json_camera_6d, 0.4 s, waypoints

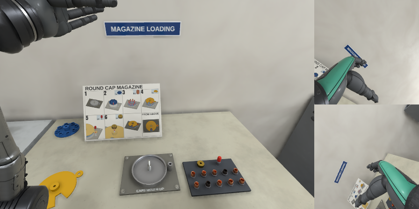R 398 32 330, -84 -39 39, 51 -28 81, 96, tips 15 -12 123, 21 106 124, 4 106 125, -13 107 122, -28 104 102. L -107 -211 290, 89 -31 35, 46 60 -65, 96, tips 15 12 123, 21 -106 124, 4 -106 125, -13 -107 122, -28 -104 102. Base. Head 4 27. Camera 565, 0 -87 -49
{"right": {"position": [0.398, 0.032, 0.330], "rotation": [0.206, -0.878, -0.433, 0.509, -0.282, 0.814], "gripper": 0.096, "thumb": [0.015, -0.012, 0.123], "index": [0.021, 0.106, 0.124], "middle": [0.004, 0.106, 0.125], "ring": [-0.013, 0.107, 0.122], "little": [-0.028, 0.104, 0.102]}, "left": {"position": [-0.107, -0.211, 0.290], "rotation": [0.009, -0.738, -0.675, 0.461, 0.602, -0.652], "gripper": 0.096, "thumb": [0.015, 0.012, 0.123], "index": [0.021, -0.106, 0.124], "middle": [0.004, -0.106, 0.125], "ring": [-0.013, -0.107, 0.122], "little": [-0.028, -0.104, 0.102]}, "base": [0.000, 0.000, 0.000], "head": [0.069, 0.471]}

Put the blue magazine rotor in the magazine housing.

{"right": {"position": [0.398, 0.032, 0.331], "rotation": [0.207, -0.878, -0.433, 0.508, -0.282, 0.814], "gripper": 0.096, "thumb": [0.015, -0.012, 0.123], "index": [0.021, 0.106, 0.124], "middle": [0.004, 0.106, 0.125], "ring": [-0.013, 0.107, 0.122], "little": [-0.028, 0.104, 0.102]}, "left": {"position": [-0.107, -0.211, 0.291], "rotation": [0.009, -0.738, -0.674, 0.461, 0.602, -0.653], "gripper": 0.096, "thumb": [0.015, 0.012, 0.123], "index": [0.021, -0.106, 0.124], "middle": [0.004, -0.106, 0.125], "ring": [-0.013, -0.107, 0.122], "little": [-0.028, -0.104, 0.102]}, "base": [0.045, 0.056, -0.171], "head": [0.069, 0.471]}
